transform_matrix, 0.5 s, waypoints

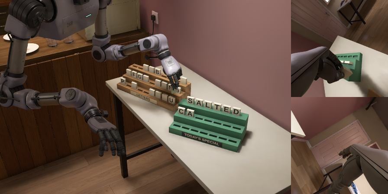R 422 -326 214, 38 -48 -79, 86 -13 49, 96, tips 15 -12 123, 26 105 124, 5 106 125, -16 106 122, -40 102 103. L 404 246 196, 20 20 -96, -72 70 -1, 8, tips 15 -36 124, 21 -59 125, 5 -59 125, -12 -42 56, -28 -40 51. Base. Camera 975 -1012 965, -43 74 -52, 87 48 -4
right matrix: 0.339 0.860 0.382 0.422 0.867 -0.128 -0.481 -0.326 -0.364 0.494 -0.789 0.214; gripper: 0.096; thumb: 0.015 -0.012 0.123; index: 0.026 0.105 0.124; middle: 0.005 0.106 0.125; ring: -0.016 0.106 0.122; little: -0.040 0.102 0.103
left matrix: -0.666 -0.718 0.202 0.404 -0.690 0.696 0.200 0.246 -0.284 -0.006 -0.959 0.196; gripper: 0.008; thumb: 0.015 -0.036 0.124; index: 0.021 -0.059 0.125; middle: 0.005 -0.059 0.125; ring: -0.012 -0.042 0.056; little: -0.028 -0.040 0.051
base: 0.000 0.000 0.000

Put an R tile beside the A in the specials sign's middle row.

right matrix: 0.339 0.860 0.382 0.422 0.868 -0.129 -0.480 -0.327 -0.363 0.494 -0.790 0.214
left matrix: -0.950 -0.073 0.304 0.531 -0.014 0.981 0.194 0.198 -0.313 0.181 -0.933 0.174; gripper: 0.000; thumb: 0.016 -0.047 0.121; index: 0.021 -0.053 0.124; middle: 0.005 -0.055 0.124; little: -0.027 -0.040 0.051
